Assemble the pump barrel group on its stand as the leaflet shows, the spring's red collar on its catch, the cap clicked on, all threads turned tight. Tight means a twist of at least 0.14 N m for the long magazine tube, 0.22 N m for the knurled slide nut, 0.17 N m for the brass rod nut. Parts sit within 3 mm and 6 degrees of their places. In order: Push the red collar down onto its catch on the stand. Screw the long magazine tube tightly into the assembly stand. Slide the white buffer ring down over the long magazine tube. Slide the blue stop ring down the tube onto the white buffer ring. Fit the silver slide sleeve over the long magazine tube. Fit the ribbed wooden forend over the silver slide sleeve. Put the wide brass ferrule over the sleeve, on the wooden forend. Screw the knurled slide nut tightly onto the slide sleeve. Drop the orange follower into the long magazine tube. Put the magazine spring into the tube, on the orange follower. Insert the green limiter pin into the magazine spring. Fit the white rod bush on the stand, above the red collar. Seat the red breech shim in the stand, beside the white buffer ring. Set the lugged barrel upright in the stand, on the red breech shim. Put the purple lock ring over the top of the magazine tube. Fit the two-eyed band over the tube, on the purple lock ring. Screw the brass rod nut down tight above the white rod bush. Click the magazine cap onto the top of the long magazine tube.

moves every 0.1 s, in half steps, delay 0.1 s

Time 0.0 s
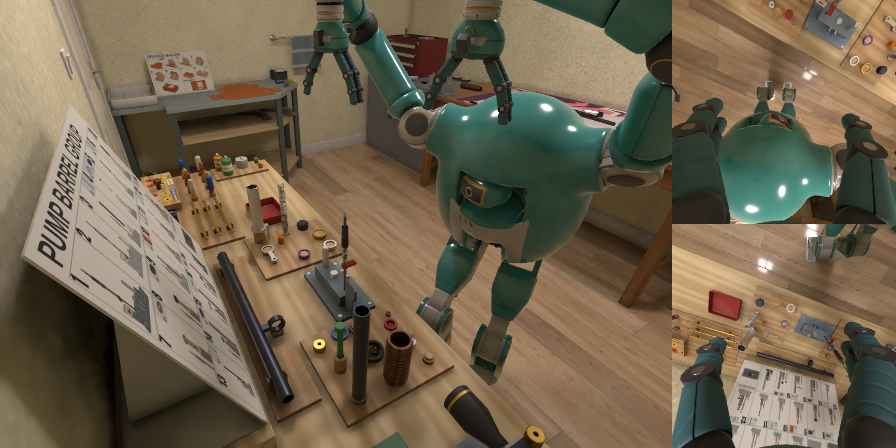C532 R498546472500600500578500438126t500425646i512574647m488574647e520516537 L563543424501600500421501562126t500575645i512426647m488426647e615511379

hold
R500494500e506492501 L500494502
R502480502498500500500e519472502 L503480504e489496498
R505462503e527450504 L503462504498500502500e484488499
R503450504498500502500e531436504 L503450504e489474504
R503446504e529434502 L503446504498500500500e496464509
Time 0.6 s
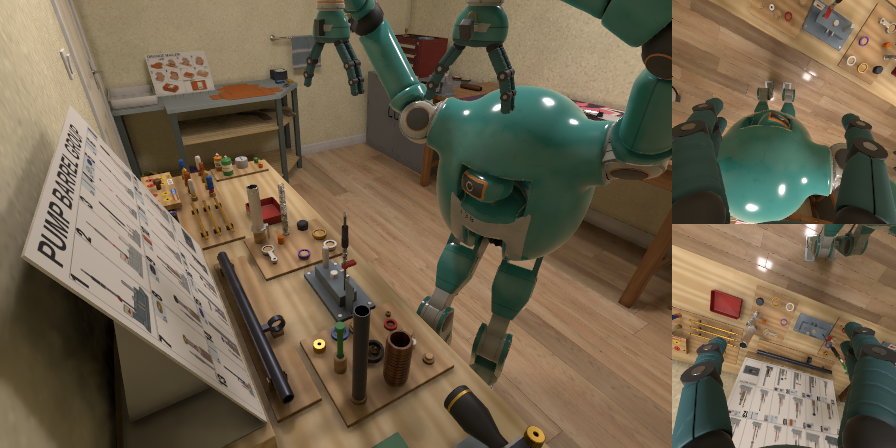C532 R499538473499600499578500438126t500425646i512574647m488574647e525507538 L564535425500600499421500562126t500575645i512426647m488426647e613508379

R502450502e525436501 L502452502498500500500e498464511
R500452502498500500500e523438501 L500454502e504462509
R500458500e521440504 L500460500e508462511
R502460500e522438499 L500460500e509462512
R500462498e522438497 L500460500e509466514
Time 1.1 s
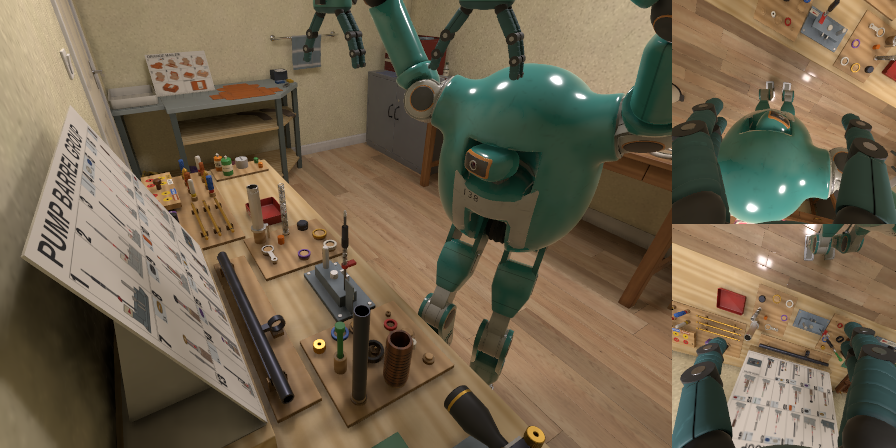C532 R500525473499600498578500438126t500425646i512574647m488574647e532490538 L564522425499600498421501562126t500575645i512426647m488426647e614497382

R497470496502500500500e513442495 L497468496e511472514
R494484493e507450492 L494484493502500498500e512480510
R492502491504500497500e498472488 L492502489504500497500e502500502
R494508493
hold
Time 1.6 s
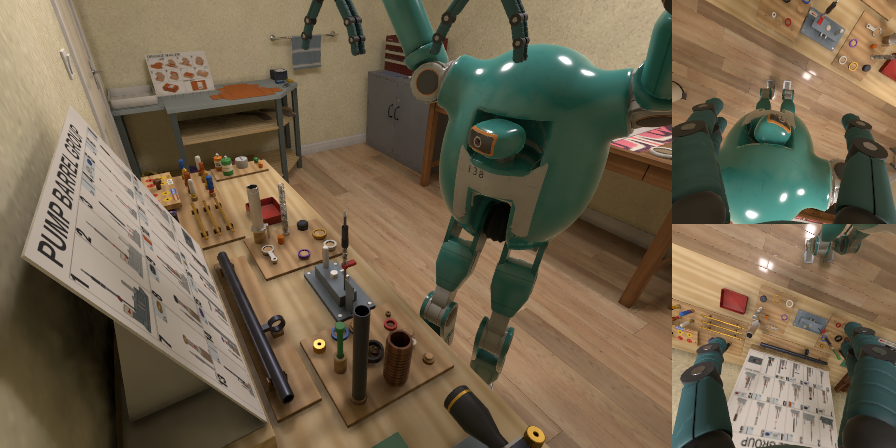C532 R499522472501600501578500438126t500425646i512574647m488574647e533479535 L563519424501600500421501562126t500575645i512426647m488426647e615494384

hold
L503494505
Rt500504500i500496500m500496500 L504500501t500496500i500504500m500504500
Rt500512500i500488500m500488500 L515514485t500488500i500512500m500512500e527492484
L530526465498500502500t500488500i500512500m500512500e557486468
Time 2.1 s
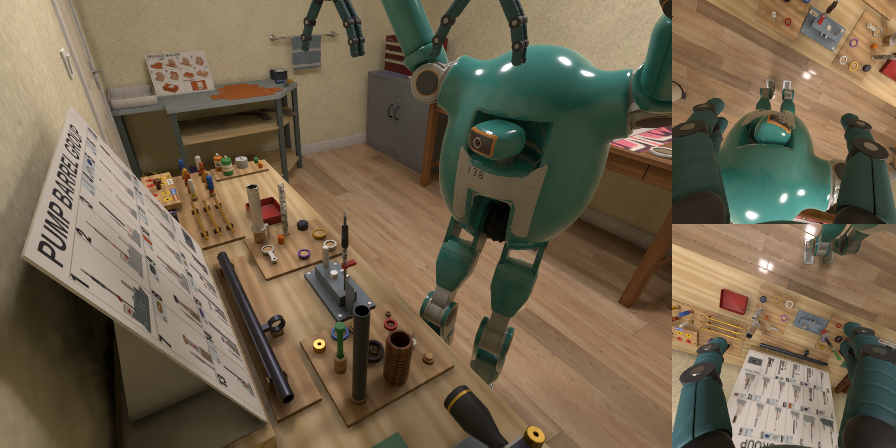C532 R498522472500600501578500438121t500430646i512569647m488569647e533479536 L564520423501600500421501562122t500570646i512431647m488431647e618493383

Rt500510499i500490499m500490499 L549538449495502505500t500490500i500511500m500511500e583486456
Rt500500501i500501500m500501500 L561550438495502505500t500500501i500501500m500501500e596496449
Rt500506502i500494501m500494501 L566554435495502505500t500494502i500505501m500505501e593514446
R500500500t500500499i500498500m500498500 L562554434495502505500t500500499i500502500m500502500e585532446
Rt500502499 L561554432495502505500t500498499e586536451
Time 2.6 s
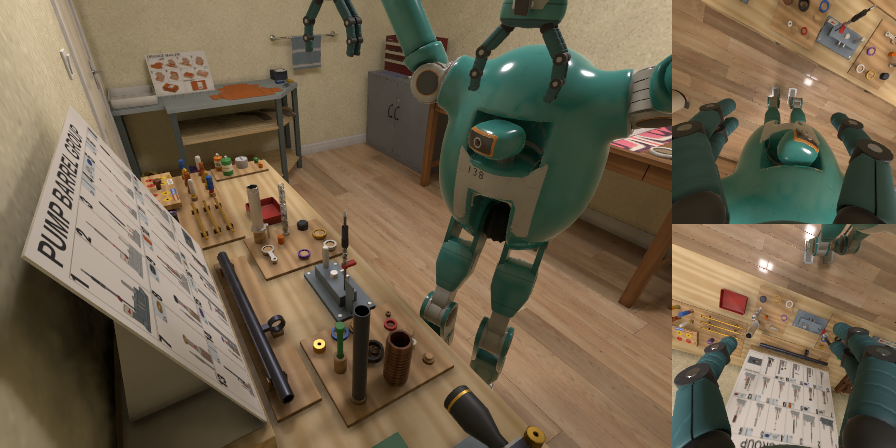C532 R499521472500600501578500438101t500440647i512558647m488558647e533479536 L580534406496600496422499563101t500560647i512442647m488442647e641495369

Rt500500499i500502500m500502500 L564552434493502506500t500500498i500498499m500498499
Rt500508501i500494501m500494501 L564552436493502506500t500492501i500506501m500506501
Rt500501500i500499500m500499500 L564552434493502506500t500499500i500500499m500500499
Rt500505500i500495500m500495500 L566552433493502506500t500494500i500505500m500505500
Rt500497499i500502499m500502499 L566552433493502506500t500503499i500498499m500498499
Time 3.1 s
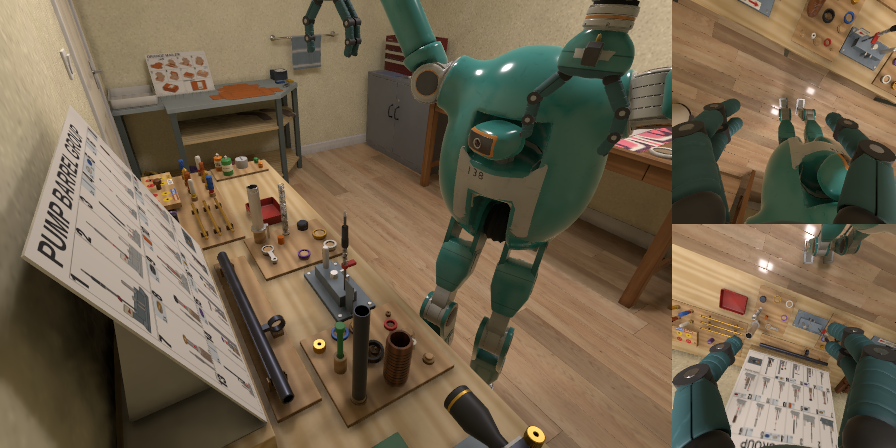C532 R499521472500600501578500438096t500443646i512556647m488556647e533480536 L596547390491599491424499565096t500557646i512444647m488444647e662504361

L564552434491504506500
L566552433491504506500
L564552436491504506500
L563552438491504506500
L553546450493504504500
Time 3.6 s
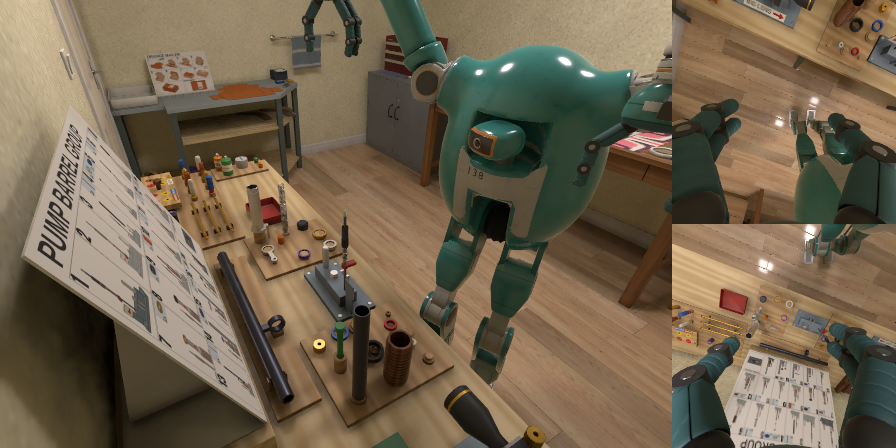C532 R499521472500600501578500438100t500441645i512557647m488557647e533480536 L615563370484597483426499568099t500559645i512443646m488443646e697517366

L537532464495502503500
L518516480
hold
hold
hold
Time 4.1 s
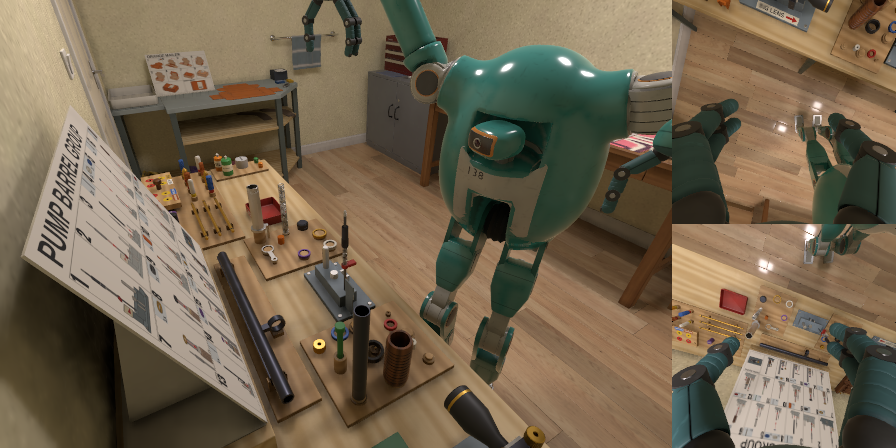C532 R498521472500600501578500438100t500441645i512557647m488557647e533480536 L620568365482597481427500568099t500559645i512443646m488443646e705518371

R500500500
R498500500 L500500500
R496500503498496500500
R493502506494492501500e499506513
R489504508492490502500e500508518
R486506509490486502500e497512523
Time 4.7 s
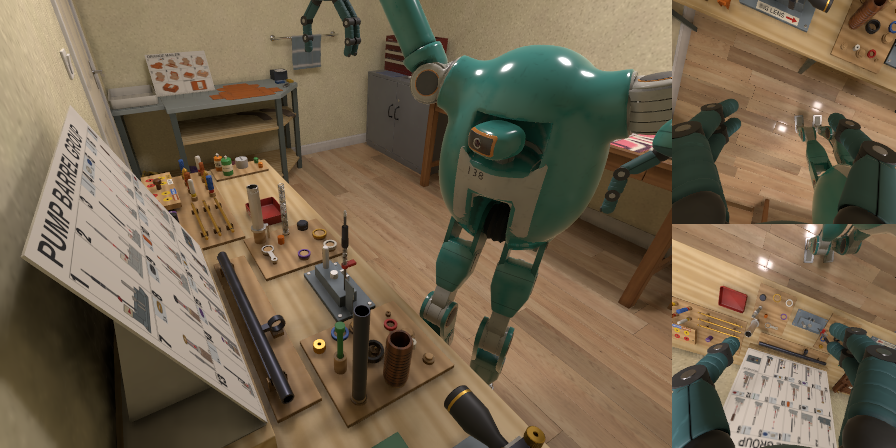C532 R497522473500600498581499441100t500441645i512557647m488557647e533481538 L620568365482597481427500568099t500559645i512443646m488443646e705518371

R482508512488482502500e494516528
R478512513486478503500e492520532
R476516511485474505500e491522535
R475518509483470506500e487526535
R477522507481466506500e483532538
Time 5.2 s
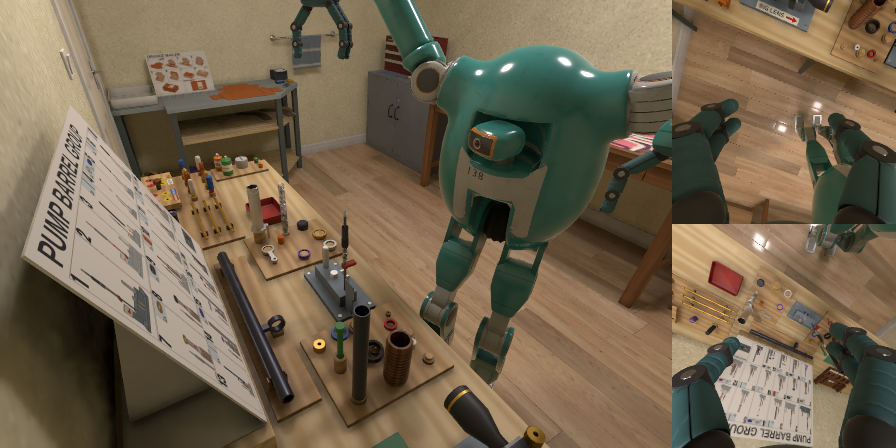C532 R492525475498599485591495459100t500441645i512557647m488557647e530486547 L620568366482597481427500568099t500559645i512443646m488443646e705518371

R476528503481460508500e481538537
R477530497480456512500e478540533
R479532488479454515500e476544530
R483534479479450515500
R488538470479446517500
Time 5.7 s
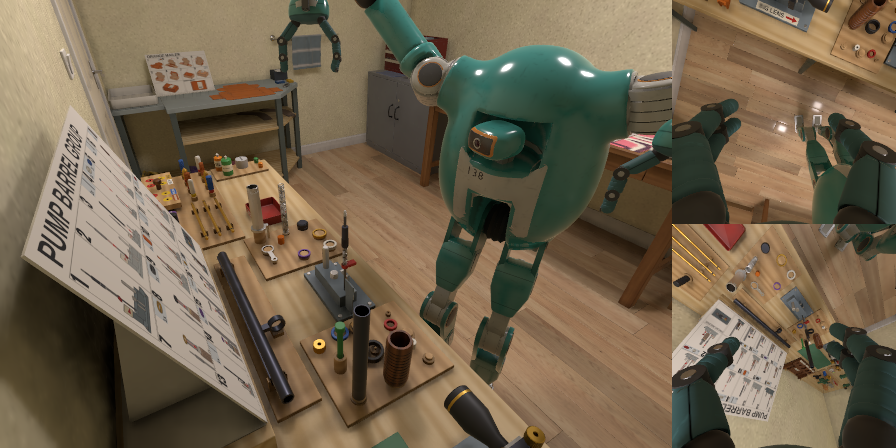C532 R486532474499595468600499494100t500441645i512557647m488557647e526495555 L620568365482597481427500568099t500559645i512443646m488443646e705518371

R494536460478442521500e464548516
R502536451477440525500e461550508
R510534441475438528500e461548500
R518534431476436530500e459544488
R530526426476434534500e459536482
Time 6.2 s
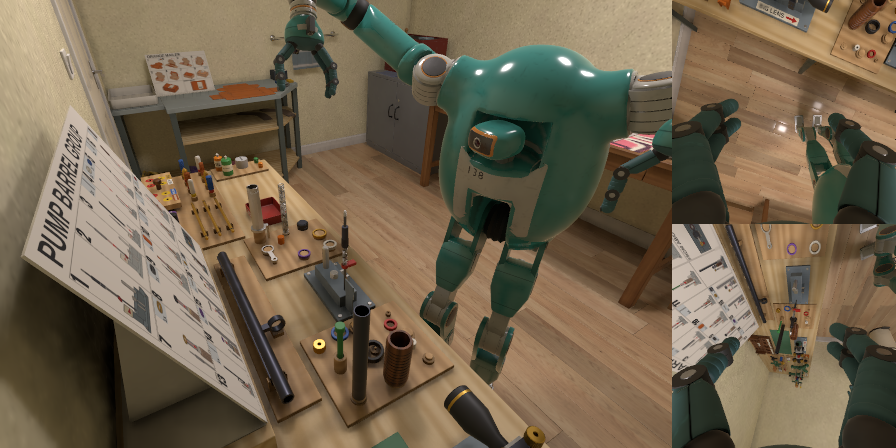C532 R487543459505585447582526550100t500441645i512557647m488557647e513511557 L620568366482597481427500568099t500559645i512443646m488443646e705518371

R539522422477432536500e458532474
R547518421477432537500e459526468
R553518421478432539500
R558514425478432543500
R557520431483430546500e467506448
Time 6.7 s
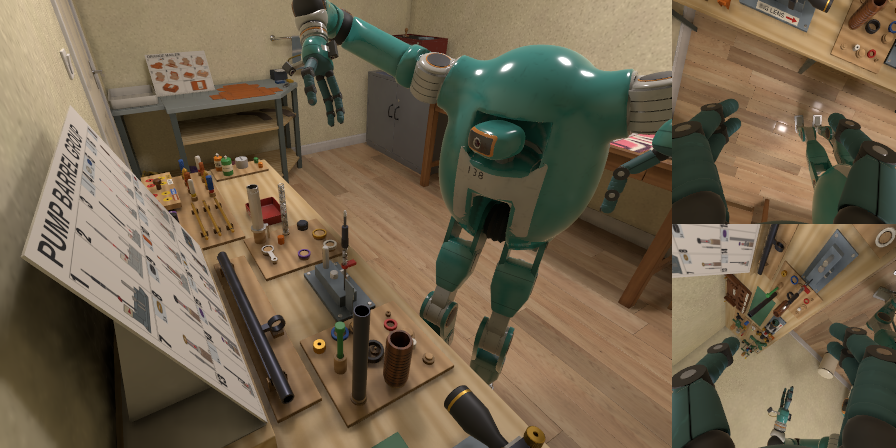C532 R499548438516575436523560577100t500441645i512557647m488557647e502518547 L620568365482597481427500568099t500559645i512443646m488443646e705518371

R556524435487428548500e466498436
R552532438495424552500e467490421
R543542444504428550500e470484414 Le500498502
R532540457510436547500e478476417 L500500500500502500500
R527542464512440547500e487474419
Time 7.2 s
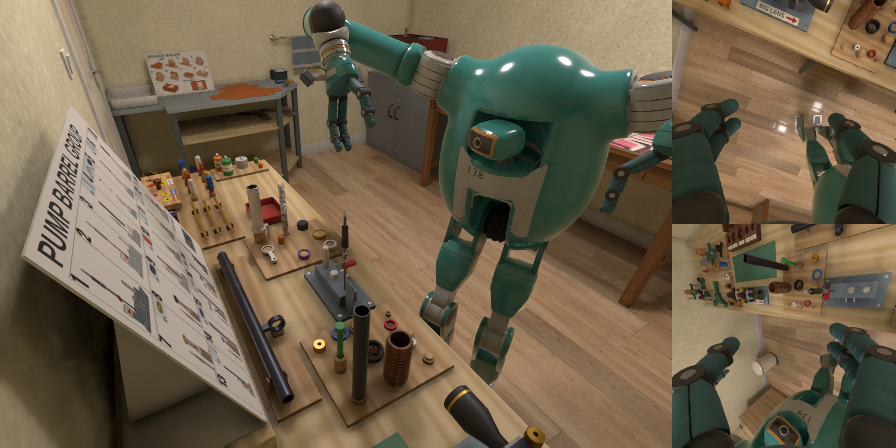C532 R513557422522582446446556563100t500441645i512557647m488557647e494515526 L620568365482597481427500569099t500559645i512443646m488443646e705518371

R522536469511444545500e495472426
R515528474512448538500e502470430
R510524481514454536500e506470442
R507520484511460534500e509472447
R503514487510464529500e511476453
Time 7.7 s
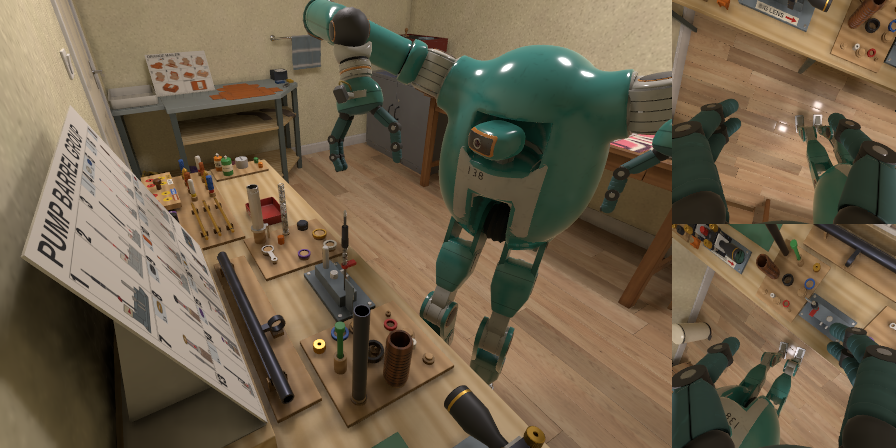C532 R517566415510593465407521529100t500441645i512557647m488557647e495507508 L620568366482597481428500569099t500559645i512443646m488443646e705518371

R500514490511470524500e508482461
R498508492508478519500e511480473
R499502494505484513500e510482481
R502504498504490509500
R500504500
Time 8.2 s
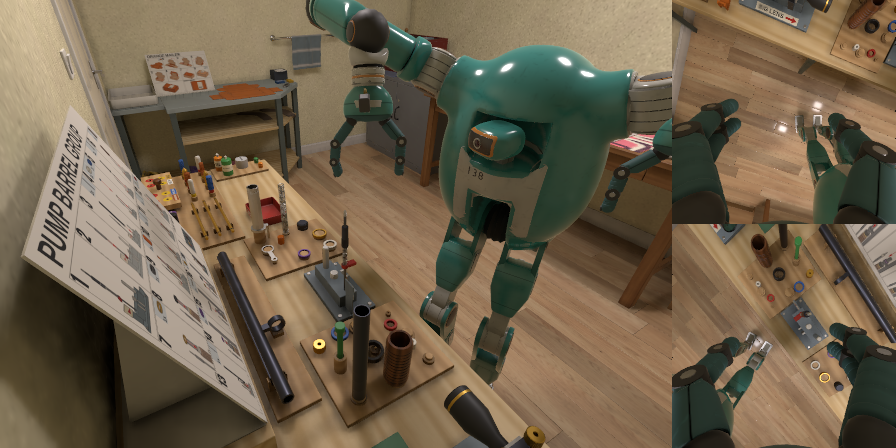C532 R517568413499596474400501507100t500441645i512557647m488557647e497503500 L620568366482597481428500569099t500559645i512443646m488443646e705518371

R500500500500498502500
hold
hold
B501500497
B504500488
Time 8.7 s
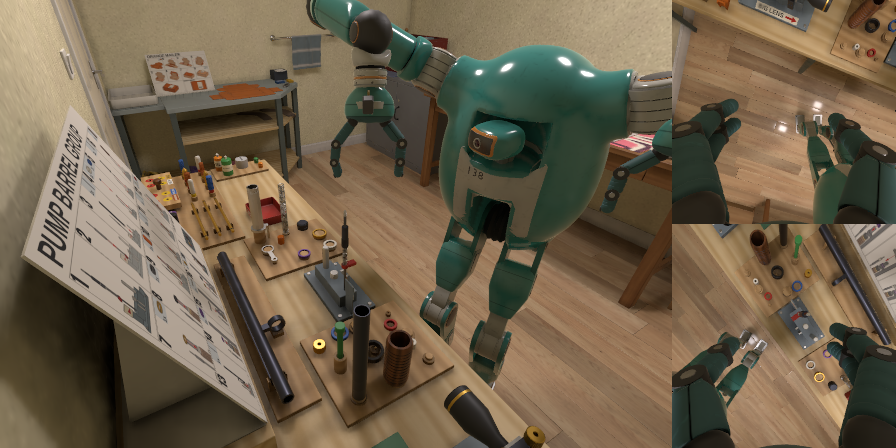C532 R517568413498597474400500506100t500441645i512557647m488557647e497502500 L620568366482597481428500569099t500559645i512443646m488443646e705518371

B508499476
B511498463
B515497452
B518497443
B521497435
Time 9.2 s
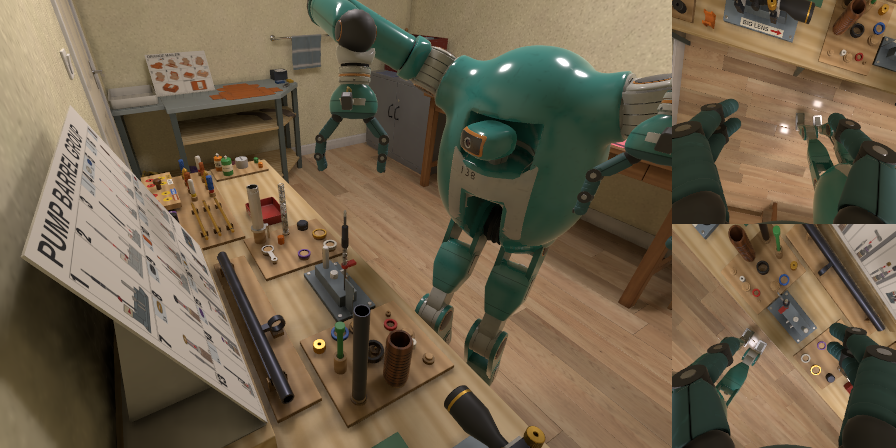C532 R506568423495597475402500519100t500441645i512557647m488557647e497502514 L602568363480597484437500578099t500559645i512443646m488443646e682518354

B522496429
B523496425
B524496423
B523496426
B522496429
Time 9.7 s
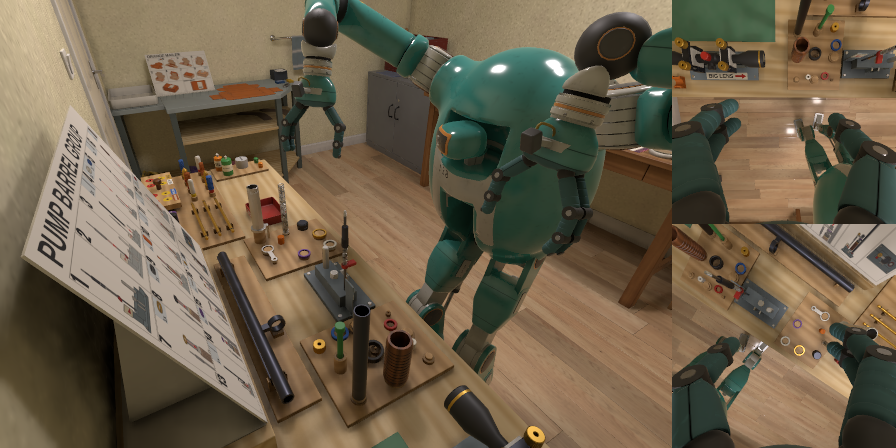C532 R485568448488597477411500545100t500441645i512557647m488557647e502502538 L561568364476597490461500592099t500559645i512443646m488443646e636518334

R500500500 B521496434
B518497442
B515497451
B512498462
B508499474
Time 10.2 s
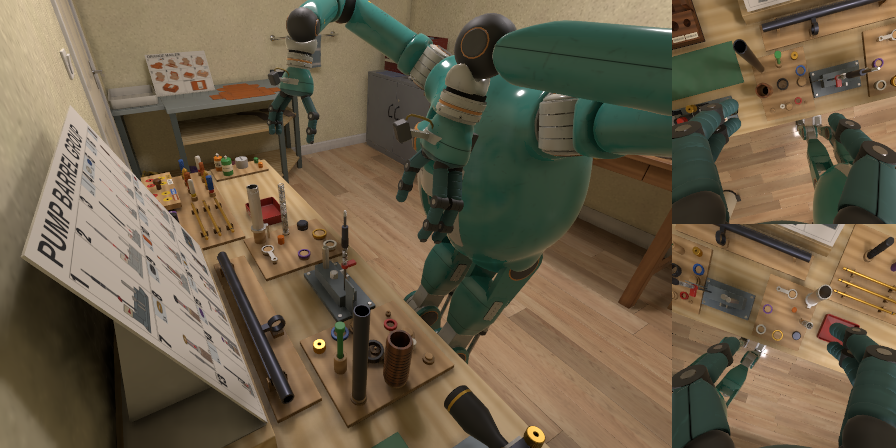C532 R474569472483597480423500564100t500441645i512557647m488557647e510503555 L529568373475597495482500598099t500559645i512443646m488443646e598518327

B504500487
hold
hold
hold
hold
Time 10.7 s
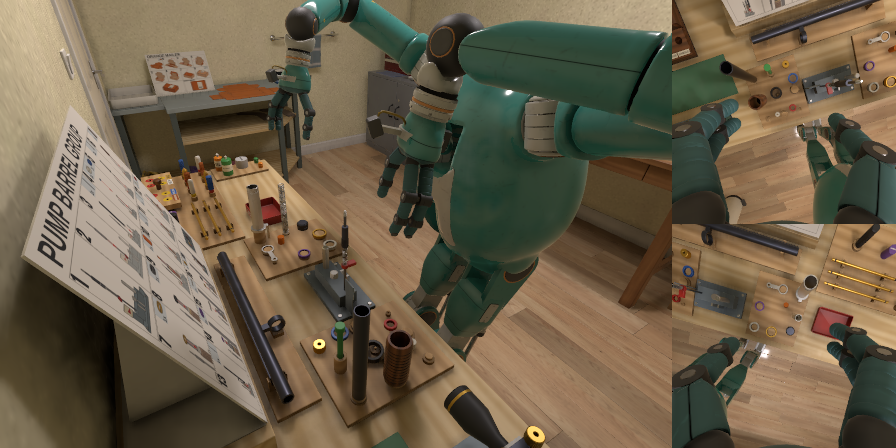C532 R473568476483597481425500566100t500441645i512557647m488557647e511502557 L525568375474597496486500599099t500559645i512443646m488443646e595518327

hold
hold
hold
R510512480500498500500t500507500i500495500m500495500
R521528455500496500500t500514500i500488500m500488500
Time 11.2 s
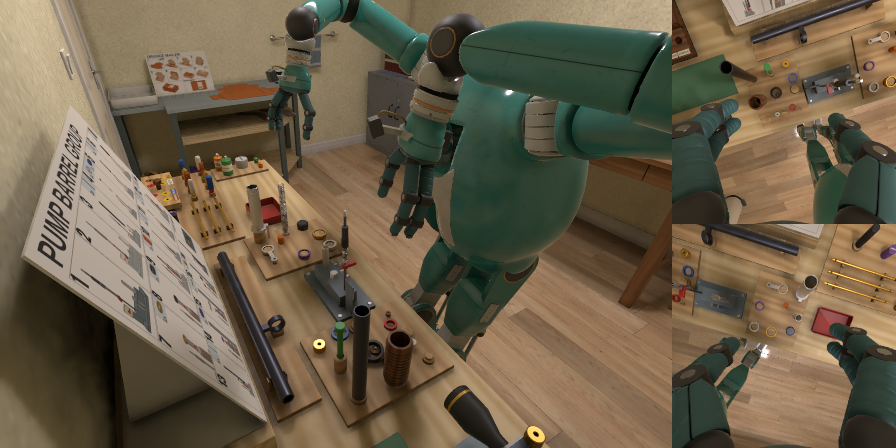C532 R474569475483597481425500566098t500442645i512557647m488557647e510502556 L525568375474597496486500599099t500559645i512443646m488443646e595518327

R533542434502496502500i500488500m500488500
R539548420502494502500i500488500m500488500
R540552416502492502500i500490500m500490500e467498421
R540554416500490502500t500503500i500495500m500495500e470502414
R540556418500490502500t500505500i500496500m500496500e471512412
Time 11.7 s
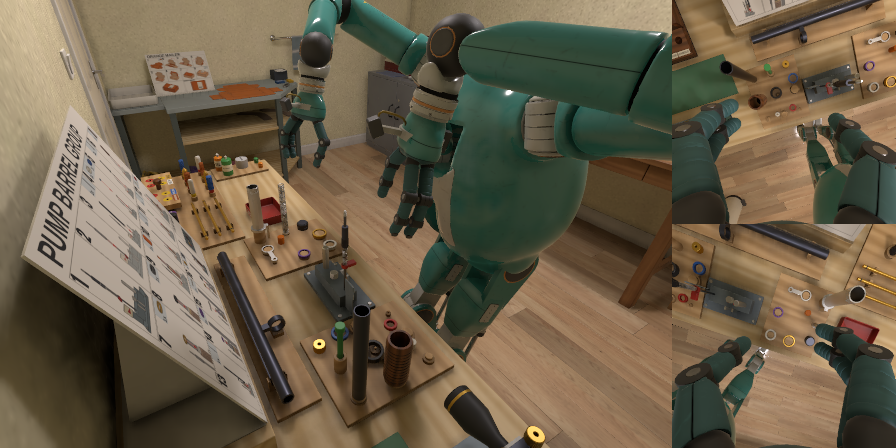C532 R484583454483597481420498561069t500454646i512540647m488540647e501503536 L525568375474597496486500599099t500559645i512443646m488443646e594518327

R540558418502488500500t500498500e475518409
R538558418500488500500t500506499i500491499m500491499e480522406
R540560420500488500500t500502500i500499500m500499500
R540562420500486500500t500512499i500493499m500493499
R538558418498484500500t500502500i500503500m500503500
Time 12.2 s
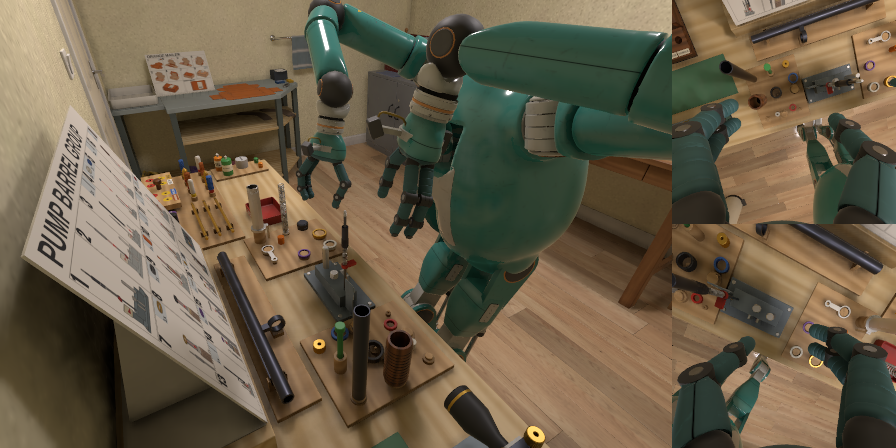C532 R495599432485597481414497551058t500461645i512535646m488535646e496510511 L525568375474597496486500599099t500559645i512443646m488443646e594518327

R536560419498482498500
R529560424497480496500
R514550440498484498500
R499536457498488498500
R495518478
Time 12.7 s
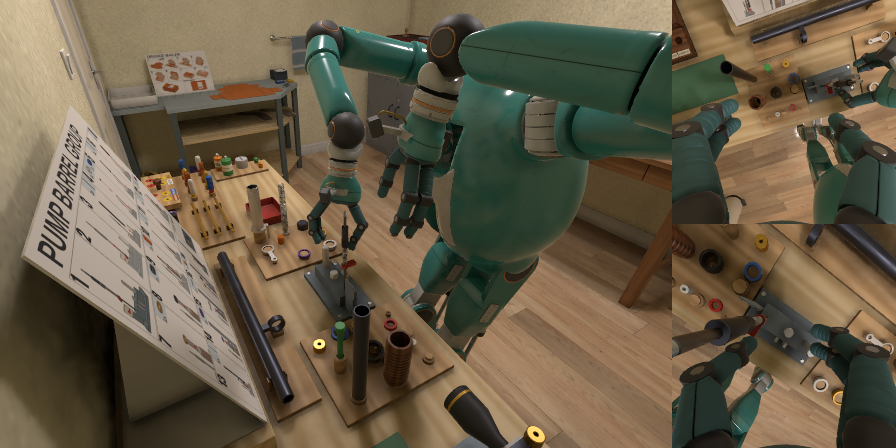C532 R501613414490597477407499537059t500461645i512538646m488538646e495523493 L525568375474597496486500599099t500559645i512443646m488443646e594518327

R496508493498498500500
hold
R500500500
hold
hold
R502514502498498498500e500502498
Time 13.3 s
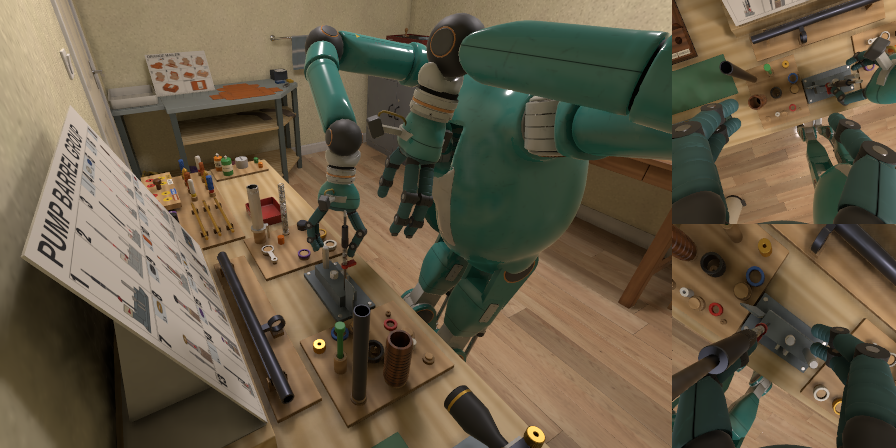C532 R501614413490597477407499536060t500461645i512538646m488538646e495524493 L525568375474597496486500599099t500559645i512443646m488443646e595518327

R506530501
R504538501
R502538500
R500540500
R500540500
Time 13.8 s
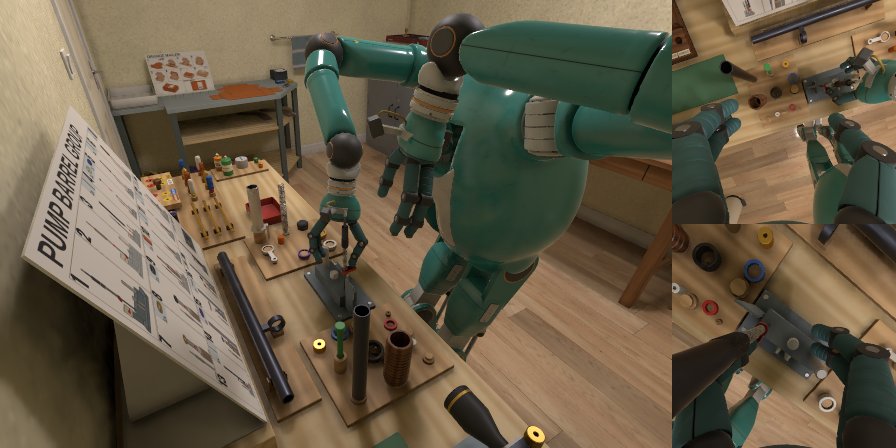C532 R502622413491597475406501535059t500461645i512538646m488538646e495527491 L525568375474597496486500599099t500559645i512443646m488443646e595518327

R500532500t500499501
R500526500
R500522500
R500522500
hold
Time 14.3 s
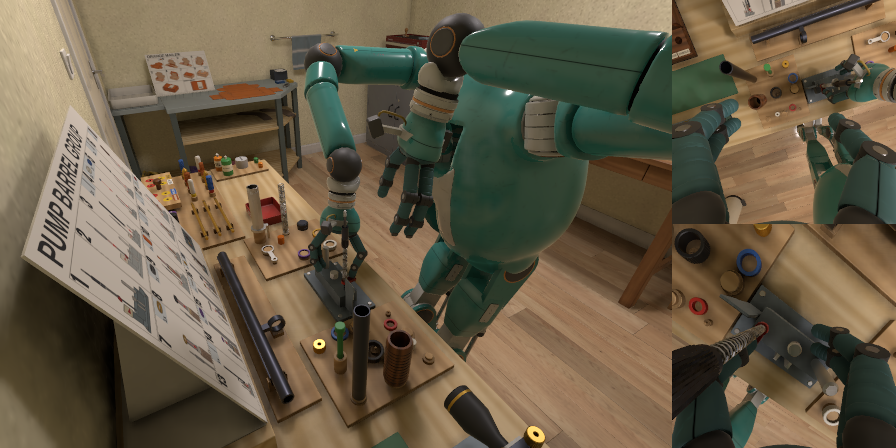C532 R502629412492596475406501535060t500461645i512538646m488538646e495533490 L525568375474597496486500599099t500559645i512443646m488443646e595518327

hold
R498500500
R498490500
R500482500
R500478500
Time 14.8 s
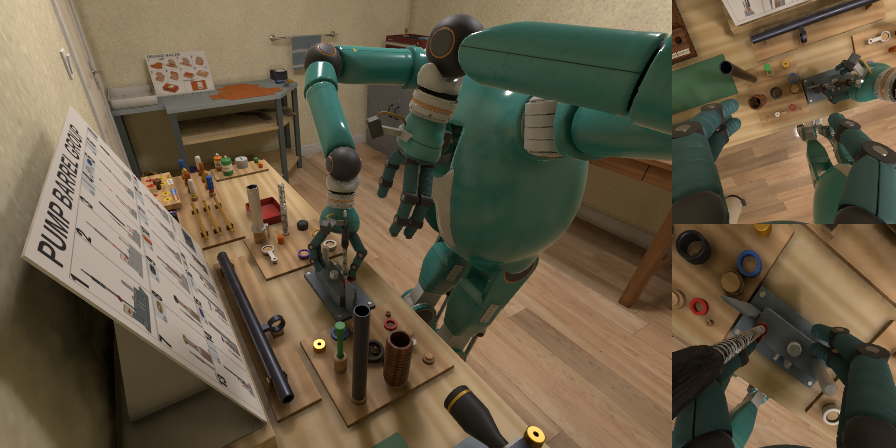C532 R502627413492597475406501535061t500460646i512538646m488538646e494532490 L525568375474597496486500599099t500559645i512443646m488443646e594518327

Rt500501500
R500494500
hold
hold
hold
R496478509 L491508486502496498500t500490500i500509500m500509500
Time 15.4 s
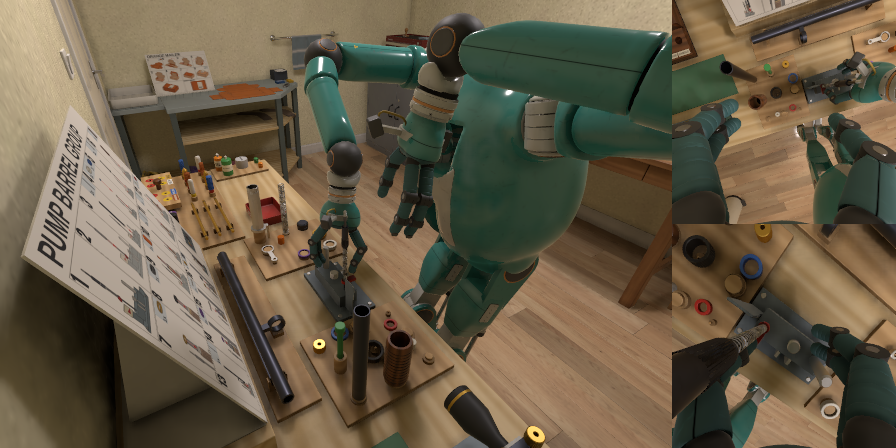C532 R502625413491597475406500535060t500461646i512538646m488538646e495530490 L525568375474597496486500599099t500559645i512443646m488443646e595518327

R494456520t500504499i500496500m500496500 L481516467503492493500t500486500i500513500m500513500
R490440533500504500500t500505499i500495500m500495500 L471524449504488489500i500513500m500513500
R485432544500510500500t500505500 L464532436503484485500i500513500m500513500
R477426556502512500500t500505500i500495500m500495500e502440561 L462536428505480483500t500497500i500512500m500512500
R474424563502514500500t500503500i500498500m500498500 L465538430505478483500t500497500i500512500m500512500
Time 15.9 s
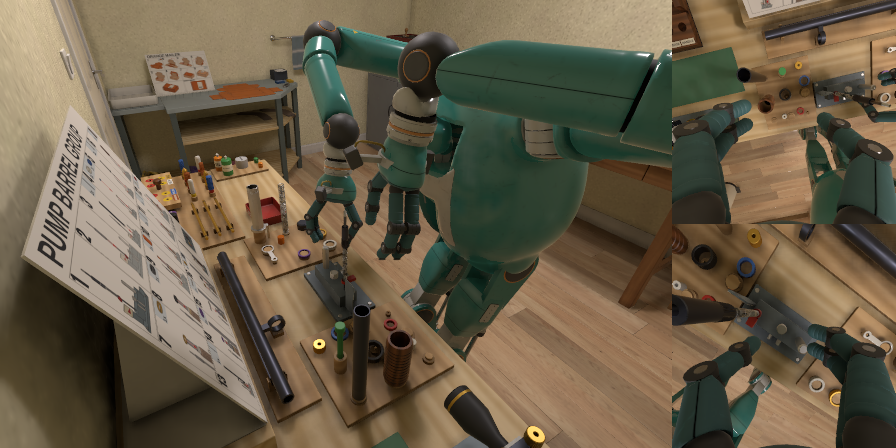C532 R498609423489597476409500541050t500466645i512533646m488533646e494518503 L517575361486599498473498596068t500546645i512460646m488460646e591521326

R470426570502516500500t500510498i500492499m500492499 L469542431502476481500t500494500i500512500m500512500
R467428574500516500500t500503500i500498500m500498500 L472546436502476481500t500491500i500512500m500512500
R465430575502516500500t500509498i500493499m500493499 L480540455503478487500t500488500i500511500m500511500
R466430572502516500500t500496501i500502501m500502501 L491532475502482491500t500488500i500505500m500505500
R466430572500516500500e527464578 L498518488501488496500t500488500i500504500m500504500
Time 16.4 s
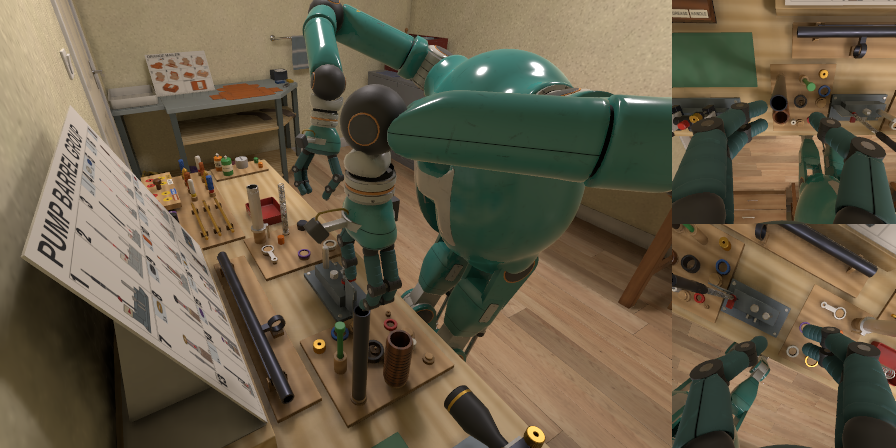C532 R490591440486597478415500553036t500474644i512527646m488527646e496508521 L512585347500600500455500589042t500535646i512475646m488475646e584525326

R467432574500514500500 L499508496t500498500
R464430573502514500500 Lt500493498i500508498m500508498
R465432569502512500500 Lt500498500i500501500m500501500
R471446555500510500500 Lt500490498i500505499m500505499
R478462539500508498500 Lt500499501i500497501m500497501
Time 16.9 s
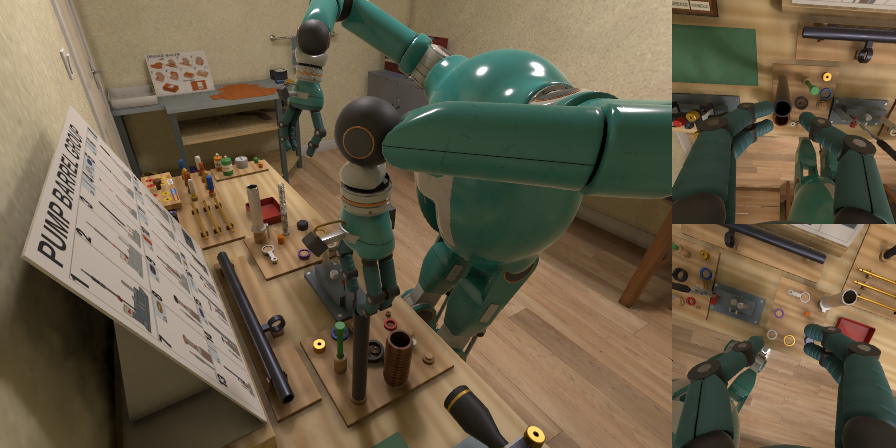C532 R479571461483597480423500564044t500469645i512530647m488530647e505501545 L512587346501600500452501588027t500524645i512480646m488480646e583527326

R488478521 Lt500499501
R495490507 Lt500502501
R498498502
hold
hold
hold
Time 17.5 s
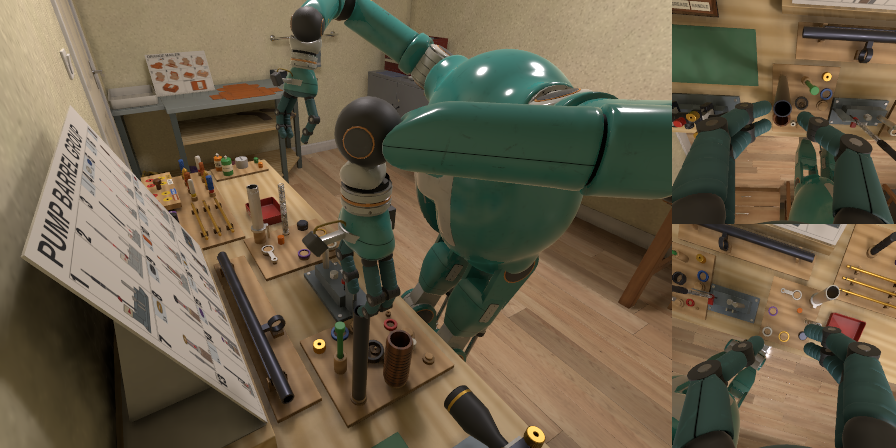C532 R478568464484597481425500566044t500469645i512530647m488530647e507501547 L512587346501600500452501588028t500524645i512478646m488478646e583527326

Rt500497501i500503501m500503501
Rt500487504i500513503m500513503
Rt500474504i500526503m500526503
Rt500464500i500537500m500537500
Rt500470497i500528498m500528498
Rt500483497i500520496m500520496
